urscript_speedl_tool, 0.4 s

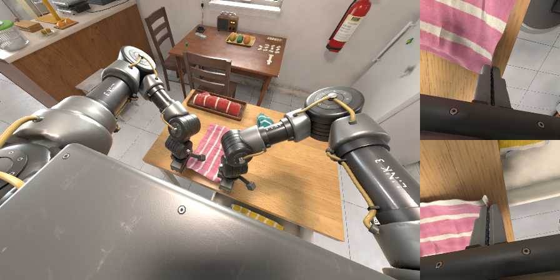R 74 633 173, -1 100 -2, -37 -2 -93, 2. L -125 633 252, -8 100 1, -36 -2 -93, 2. Base. Camera 1521, 0 84 54, 100 0 0

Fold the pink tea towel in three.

speedl(in_tool([0.000, 0.031, 0.036, -0.05, 0.00, 0.00]), a=5) # right
rq_move(253) # right
speedl(in_tool([0.003, 0.032, 0.034, -0.07, 0.01, 0.02]), a=5) # left
rq_move(255) # left
set_base([0.000, 0.000, 0.000])
